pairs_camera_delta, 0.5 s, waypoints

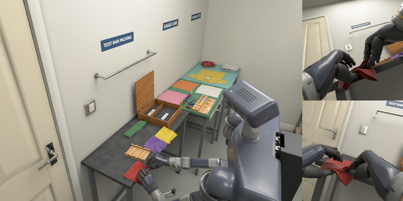R -18 423 1330, -78 59 21, -60 -80 -3, 0, tips 15 37 125, 21 50 126, 4 48 125, -12 47 122, -28 49 109. L -46 448 1287, -49 -16 86, 26 91 32, 21, tips 15 -28 124, 21 -65 125, 4 -65 125, -12 -63 122, -28 -65 110. Base. Camera 1831, 1 -88 -48

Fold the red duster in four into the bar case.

R: thumb thumb_x=+2 thumb_y=+24 thumb_z=-10 index index_x=-1 index_y=-14 index_z=-6 middle middle_x=+0 middle_y=-5 middle_z=-3 ring ring_x=+0 ring_y=+0 ring_z=+0 little little_x=+0 little_y=+1 little_z=+0 | L: position x=+2 y=+6 z=+2 grip=-16 thumb thumb_x=+0 thumb_y=-8 thumb_z=+0 index index_x=+0 index_y=+9 index_z=+0 middle middle_x=+0 middle_y=+9 middle_z=+0 ring ring_x=+0 ring_y=+9 ring_z=+0 little little_x=+0 little_y=+10 little_z=+0 | base forward=+0 left=+0 turn_left=+0.0
